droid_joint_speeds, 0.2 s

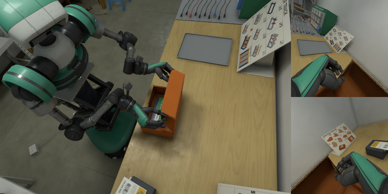R joints 28 12 -27 117 -23 -76 111, 608 -118 190, 78 41 -47, 47 -88 0, 9, tips 16 34 124, 21 60 126, 4 55 125, -13 57 122, -27 55 109. L joints 48 26 -52 115 -16 -94 138, 595 89 190, 82 -33 -47, -37 -93 1, 11, tips 15 -33 124, 21 -60 126, 4 -59 125, -12 -58 121, -28 -53 110. Torso joints 233. Base. Camera 744 -396 889, -30 43 -85, 93 34 -15

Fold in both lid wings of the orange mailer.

[0.00, -0.02, -0.01, -0.01, -0.04, -0.01, 0.02, 1.00, 0.005, 0.005, -0.005, 0.000, 0.000, 0.000, 0.005, -0.006, -0.005, 0.000, 0.000, 0.000, 0.000, 0.000, 0.000, 0.00, 0.00, 0.00, 0.00, 0.00, 0.00, 0.00, 0.91, 0.000, 0.000, 0.000, 0.000, 0.000, 0.000, 0.000, 0.009, -0.003, 0.003, 0.013, 0.000, 0.000, 0.000, 0.000, 0.000, 0.000, 0.000, 0.00]
